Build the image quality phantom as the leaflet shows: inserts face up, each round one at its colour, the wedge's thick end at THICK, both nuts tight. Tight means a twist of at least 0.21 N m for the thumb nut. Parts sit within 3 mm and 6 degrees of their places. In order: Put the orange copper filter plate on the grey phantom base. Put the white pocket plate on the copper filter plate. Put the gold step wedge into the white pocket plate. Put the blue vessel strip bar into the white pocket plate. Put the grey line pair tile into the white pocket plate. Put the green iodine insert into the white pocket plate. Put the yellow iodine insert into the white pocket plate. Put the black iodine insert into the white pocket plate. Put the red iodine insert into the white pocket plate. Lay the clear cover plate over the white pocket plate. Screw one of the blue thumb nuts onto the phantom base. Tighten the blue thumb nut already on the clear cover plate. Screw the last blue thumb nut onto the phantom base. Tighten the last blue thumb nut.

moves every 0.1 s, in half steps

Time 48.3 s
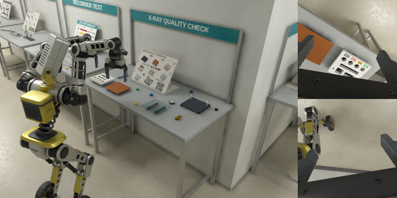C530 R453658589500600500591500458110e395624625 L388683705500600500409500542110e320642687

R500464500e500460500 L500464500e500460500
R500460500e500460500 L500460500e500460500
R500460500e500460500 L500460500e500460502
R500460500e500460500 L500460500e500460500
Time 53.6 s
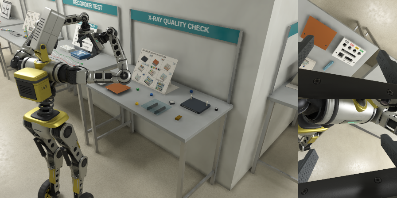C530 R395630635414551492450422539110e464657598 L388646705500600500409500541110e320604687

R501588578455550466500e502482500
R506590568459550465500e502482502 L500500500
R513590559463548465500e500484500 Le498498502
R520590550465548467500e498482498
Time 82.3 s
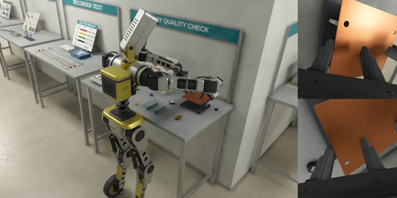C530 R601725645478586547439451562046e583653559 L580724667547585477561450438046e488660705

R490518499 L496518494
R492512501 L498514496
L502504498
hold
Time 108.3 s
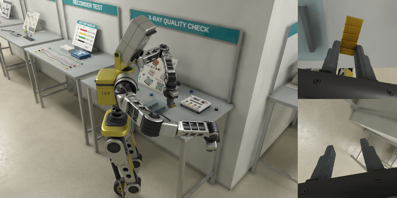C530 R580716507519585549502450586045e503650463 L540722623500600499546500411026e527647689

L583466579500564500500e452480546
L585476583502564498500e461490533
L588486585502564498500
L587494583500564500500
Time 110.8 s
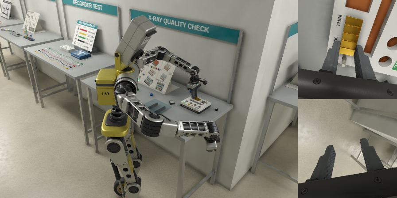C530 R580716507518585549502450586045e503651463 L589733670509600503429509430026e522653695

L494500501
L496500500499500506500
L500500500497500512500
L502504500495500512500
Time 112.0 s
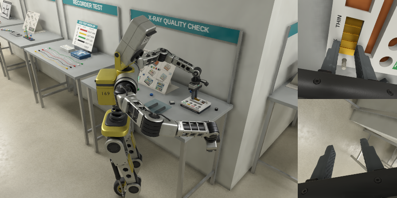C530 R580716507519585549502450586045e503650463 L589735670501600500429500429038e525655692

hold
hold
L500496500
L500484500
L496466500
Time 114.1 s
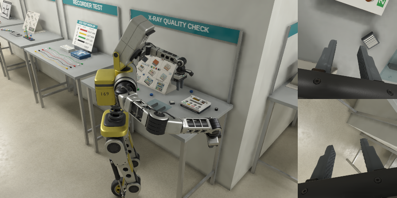C530 R583716517514585551495450586045e509650467 L559719680500600500435500424038e494649709

B488499548
R500500500 B486499554
B485500559
R500498502 L498500502 B483499564
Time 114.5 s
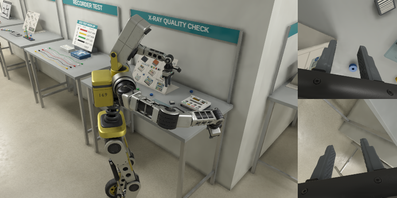C530 R586716535507585552483450585045e522651477 L539719693500600500446500416038e467649713

B482499569
B481499573
R500500500 B481499576
B480498579
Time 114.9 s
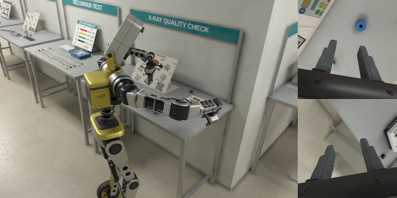C530 R585716568494585552463450578045e536650494 L500719709500600500469500405038e430649711

B479498580
B479498581
B479499581
B479499580
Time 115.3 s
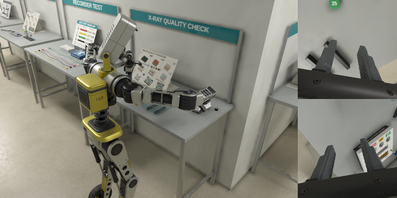C530 R576716600481585549445450566045e547650515 L459719715500600500494500400038e390649699

B480498578
B481498576
B481499573
B482499569
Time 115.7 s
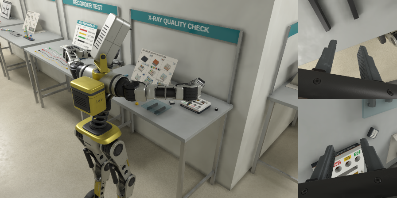C530 R563716624471585544432450553045e552650538 L424719712500600500515500401038e356649679

B483499565
B485499560
B486499554
B488500548
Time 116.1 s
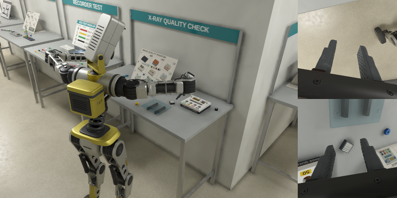C530 R544716645463585537422450537045e553650556 L389719701500600500535500406038e333649658

R500500498 L502500500 B489500541
B491500534
B493500526
R504500500 B495500519
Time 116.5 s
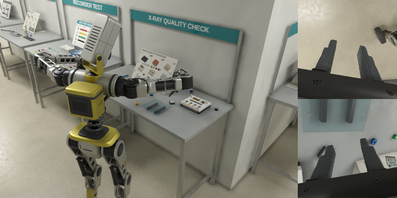C530 R533716653459585533419450529045e551650566 L373719693500600500545500411038e322649644

B497500511
R502500498 L502500500 B500500505
B505500508
L502500502 B512500518
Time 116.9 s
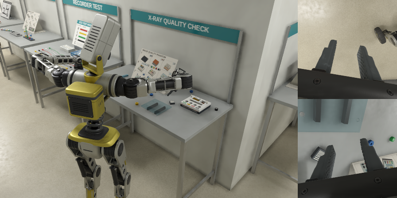C530 R531716656458585532418450526045e551651569 L370719691500600500548500412038e320649642

R498502504 L498502502 B520500530
B527501541
R498500504 B533502551
B539502559
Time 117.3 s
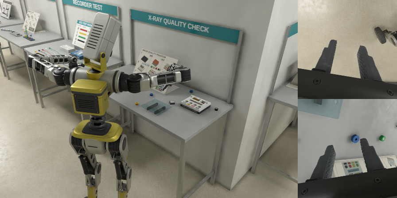C530 R521716680454585526415449516045e551651596 L357719695500600500558500419038e313649640

R498500502 L498500500 B543502565
B546503570
B548503574
L498502500 B549504576
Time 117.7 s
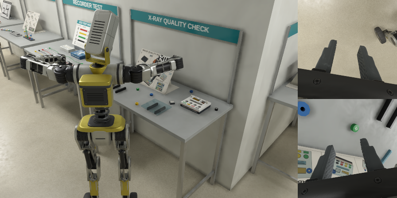C530 R501716714450585517414449500045e545651643 L337719698500600500572500431038e303649634

R498500500 B549504576
B548503574
B546503571
B542503565
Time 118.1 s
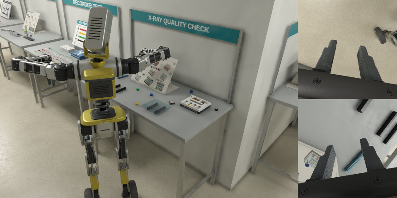C530 R462716753448585504417450478045e526651691 L308719696500600500588500452038e293649626

B538502558
B532501550
L502498500 B526501540
R504498498 B519501529
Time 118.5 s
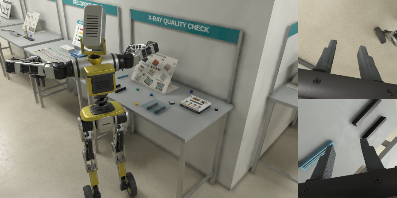C530 R434716772448585495421450465045e508651720 L292719691500600500594500466038e287649620

B512500518
L502498500 B505500508
R504500500 L502498502
hold
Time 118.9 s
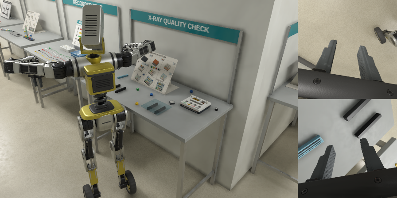C530 R429716775448585494422450462045e503651726 L288719689500600500595500469038e286649619

hold
hold
R509504509491516491500
R518508519482536481500
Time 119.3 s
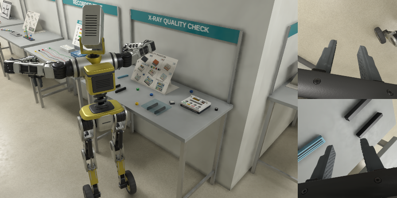C530 R430716775450586494419451468045e503650726 L288719689500600500595500469038e286649619

R522510524478550476500
R526512528476558472500
R529514530477562470500
R529518530481566469500
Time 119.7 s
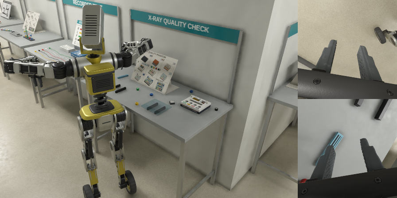C530 R434718780464593496407464507045e497647730 L288719689500600500595500469038e286649619

R528518528485568471500
R526522526487568471500
R524526524491568471500
R522528520496566472500e467510515
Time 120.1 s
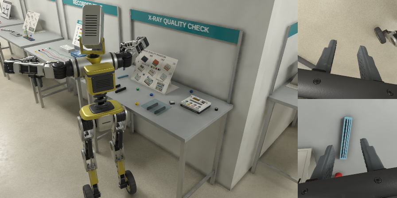C530 R441724787487599499422491562045e489645733 L288719689500600500595500469038e286649619

R517524515498556478500e475518512
R513520509501542484500
R506512505501522492500
R500504502
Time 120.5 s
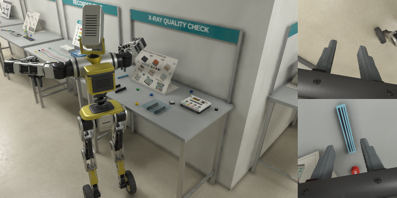C530 R444728790500600500445499583045e485648735 L288719689500600500595500469038e286649619

hold
R500500500500500500500
R498504498
R492532495500498500500
R487560491
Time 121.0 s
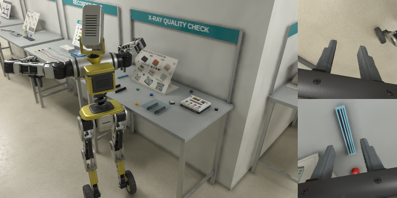C530 R443731789500600500445499583045e484649736 L288719689500600500595500469038e286649619

R492560495500498500500
R496544498
R500528500
R500518500
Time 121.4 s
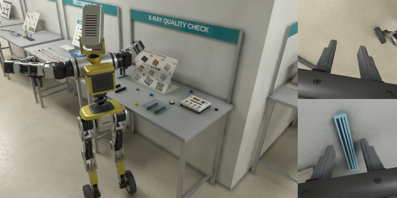C530 R442742788500600500444500583045e481654737 L288719689500600500595500469038e286649619

hold
hold
R500500500
hold
R500500500500500500460
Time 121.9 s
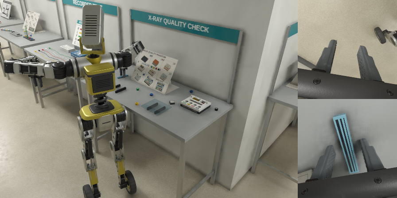C530 R442743788500600500444499583045e481655737 L288719689500600500595500469038e286649619

R500500500500500500460
R500500500500500500460
R500500500500500500483
R500498500
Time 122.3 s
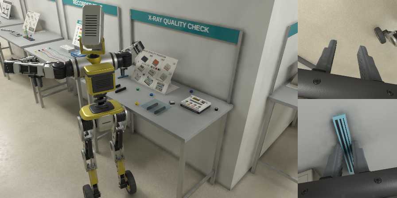C530 R442743788500600500444499583017e481655737 L288719689500600500595500469038e286649619

R500488500
R500474498
R503450492
R511428483
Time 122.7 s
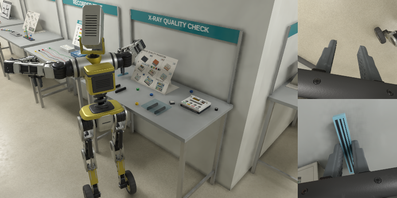C530 R442734787500600501444499583017e483651736 L288719689500600500595500469038e286649619

R522420454
R534424429e585468459
R538444427e582488455
R531468439
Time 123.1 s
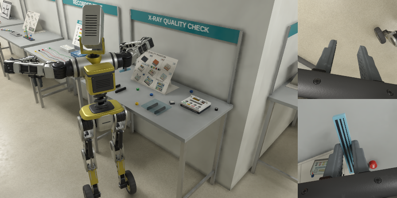C530 R449720773499600501444499583017e500645728 L288719689500600500595500469038e286649619

R517488464
hold
hold
hold
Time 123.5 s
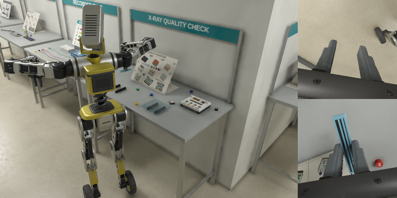C530 R451719771500600500444499583017e504645725 L288719689500600500595500469038e286649619

R500500500 B499500500
B494500498
B485500495
B474500491
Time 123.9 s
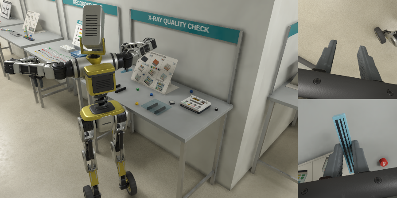C530 R453719768500600500444500583017e506645722 L290719688500600500595500469038e288649617

B464500487
B455501484
B448501482
B442501480
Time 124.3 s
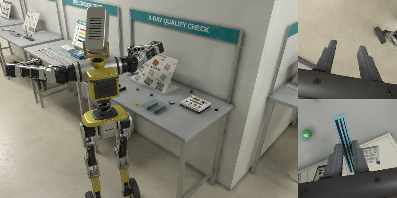C530 R470719745500600500449500586017e518645700 L302719674500600500593500464038e295649606

R502498498 B438501479
B436501478
L500500500 B435502477
B436502478
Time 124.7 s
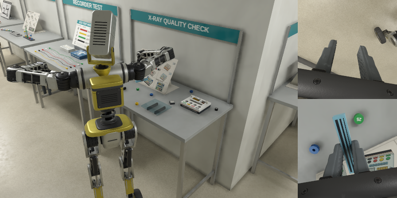C530 R490719715500600501455499589017e534645667 L318719656500600500590500457038e305649588

B438501479
B443501480
B449501482
B457501485
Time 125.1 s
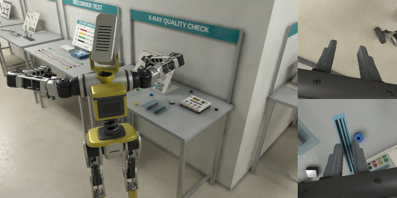C530 R505719687500600501460499592017e547645636 L330719639500600500588500452038e313649572

R496500502 B466500488
R498502502 B475500491
B485500495
B496500497
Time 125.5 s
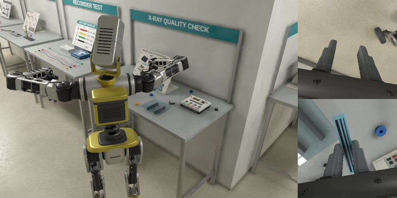C530 R510719677500600501463499593017e552645621 L334719632500600500587500450038e317649564

B507500490
B518500477
B528499463
R502502502 L502500504 B536498451
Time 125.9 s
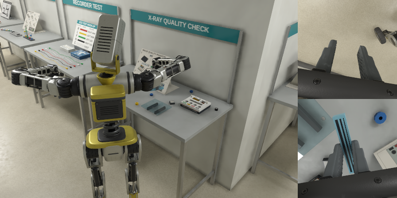C530 R517719679500600501469499595017e555645621 L338719646500600500583500444038e317649579

B543498441
R502500500 B548497433
B551497430
L502500502 B551496429
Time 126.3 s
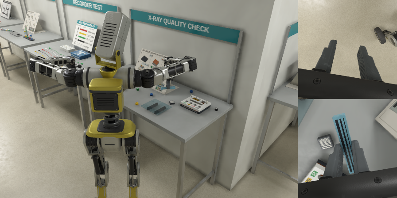C530 R542719684500600501491499600017e565645618 L360719692500600500568500427038e323649625

B549496432
B545497437
B539498445
L498500498 B532499456
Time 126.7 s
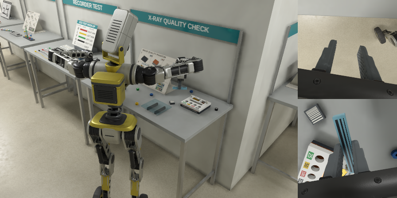C530 R561719683500600501508499600017e574645614 L384719722500600500555500417038e338649668

B523499469
B512500483
R498498500 L496498496
hold
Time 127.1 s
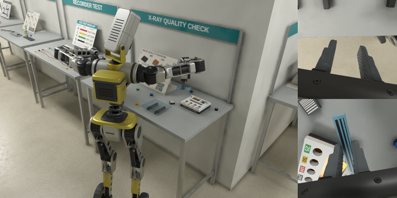C530 R568719682500600501514499599017e576645612 L393719731500600500550500413038e344649681

hold
hold
hold
hold
hold
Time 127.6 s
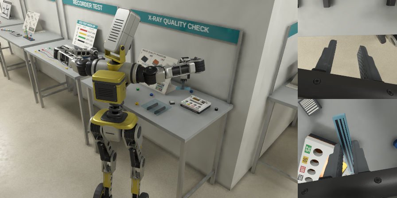C530 R567719682500600501514499599017e576645612 L393719731500600500550500413038e344649680

R507492491500476500500
R516482481500448500500
R524476472500428500500
R527476466500416500500
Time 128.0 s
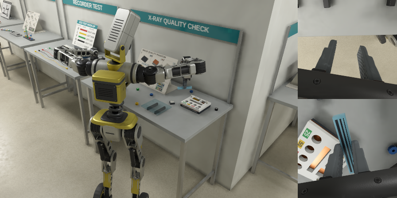C530 R571716678500600501480499598017e577646607 L393719731500600500550500413038e344649680

R531480463500412500500
R533486461500410500500
R533492459500410500500
R533498459500410500500
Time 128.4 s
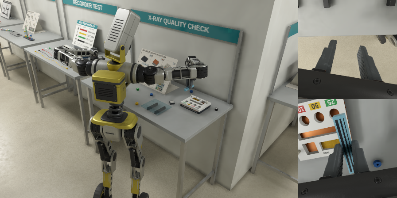C530 R578712669499600501422499563017e578648597 L393719731500600500550500413038e344649680

R533506461500410500500
R533514461500410498500
R531524463500410498500
R527532468498410500500
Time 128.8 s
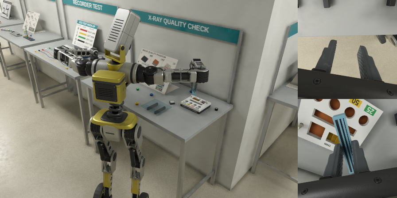C530 R585715661500600500400500499017e578652589 L393719731500600500550500413038e344649680

R524538472498410500500
R520540476500414500500
R515536483500428500500
R509528489500446500500
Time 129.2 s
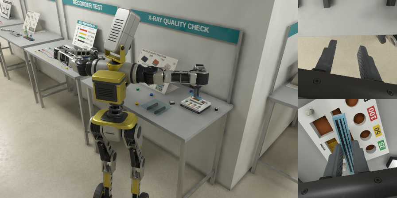C530 R589724656499600499420499440017e578653587 L393719731500600500550500413038e344649680

R504514496500470500500
R500504498
hold
hold
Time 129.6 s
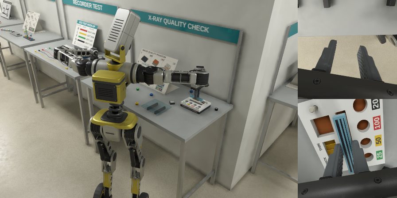C530 R590726655500600499428499430017e578654586 L393719731500600500550500413038e344649680

R500516500509500489500
R500530502516500481500
R500526500513500485500
R500516500
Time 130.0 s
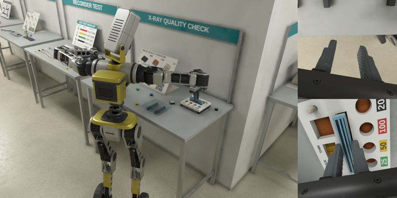C530 R590730655508599506429510431017e577655582 L393719731500600500550500413038e344649680

R500512502
R500510500
hold
R498502500
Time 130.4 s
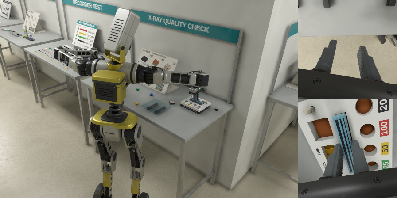C530 R590732655510599507429512431017e577655583 L393719731500600500550500413038e344649680

R496500500
R496500500500500502500
R498502502497500506500
R500504502491500513500
